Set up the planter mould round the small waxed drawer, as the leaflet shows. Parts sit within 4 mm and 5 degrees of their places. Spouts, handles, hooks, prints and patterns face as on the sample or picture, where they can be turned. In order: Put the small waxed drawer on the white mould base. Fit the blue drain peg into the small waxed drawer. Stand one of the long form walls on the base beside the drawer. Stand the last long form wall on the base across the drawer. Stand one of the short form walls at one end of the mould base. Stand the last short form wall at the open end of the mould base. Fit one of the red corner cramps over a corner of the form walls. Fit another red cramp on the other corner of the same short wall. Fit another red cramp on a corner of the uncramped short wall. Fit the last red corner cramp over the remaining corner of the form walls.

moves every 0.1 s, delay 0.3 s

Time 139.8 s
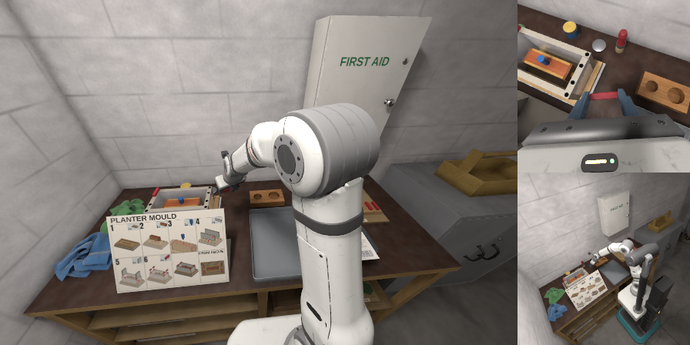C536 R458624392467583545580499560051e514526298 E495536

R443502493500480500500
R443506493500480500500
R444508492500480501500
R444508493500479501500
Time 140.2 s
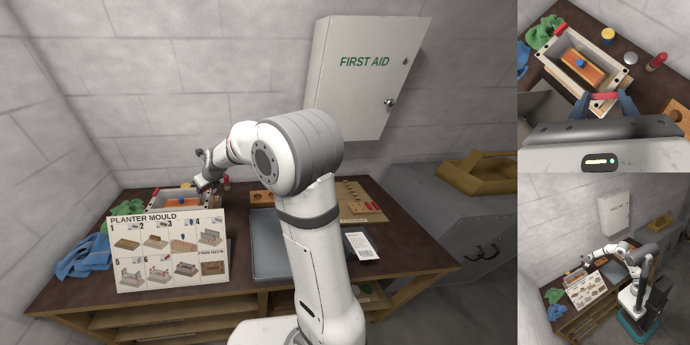C536 R435622389456583534560499580051e506530303 E495536

R444509492500479500500
R444510492500480500500
R445509492500480501500
R446508492500480501500
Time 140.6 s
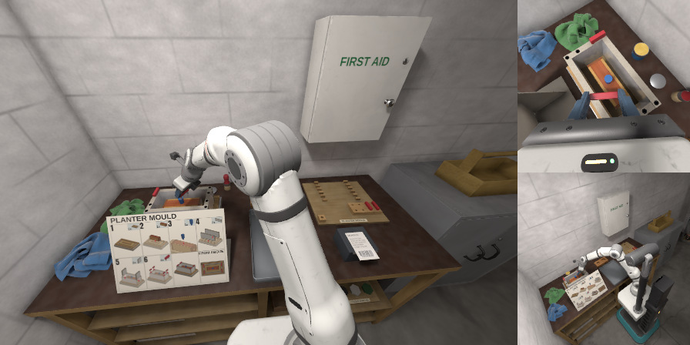C536 R412625386449583520534499594051e494538311 E495536

R449508493500481501500
R455508494500484500500
R468505495500488501500
R480503497500492501500
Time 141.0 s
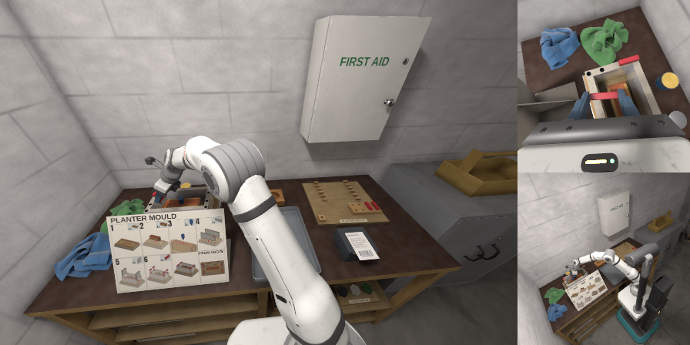C536 R390629383445584505507499600051e481551318 E495536

R491500498
R496499499500499500500
hold
hold
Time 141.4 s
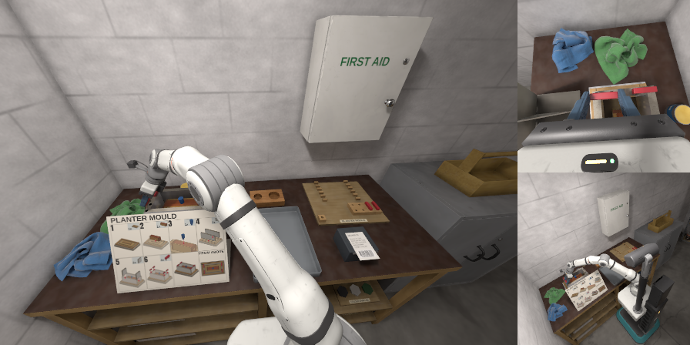C536 R378631381445583496491499600051e475559321 E495536

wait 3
R500502500
R500505500
R500509500
R500511500
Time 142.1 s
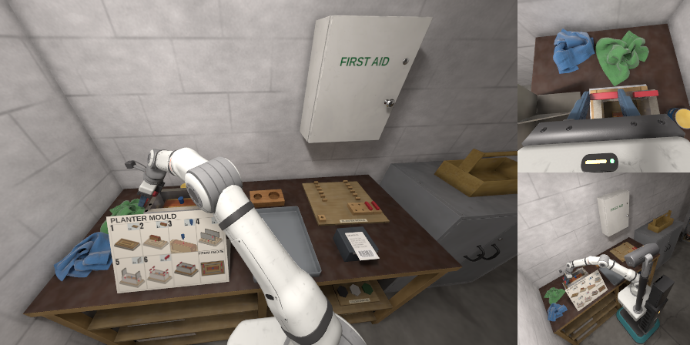C536 R378631381445583496491499600051e475559321 E495536

R501512499
R501511499
R500509500
R500510500
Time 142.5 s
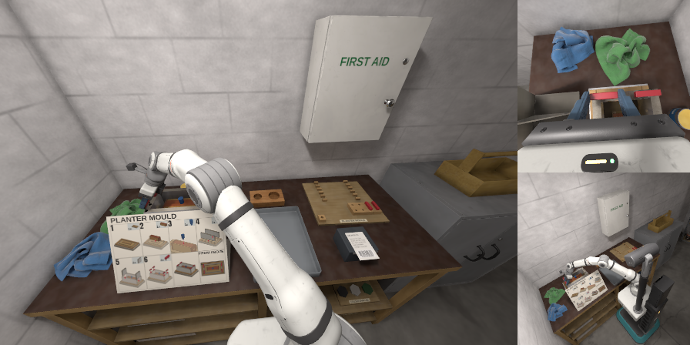C536 R378636381445583496491499600051e474560322 E495536

R500512500500500499500
R500513500500500498500
R500512500
R500511500
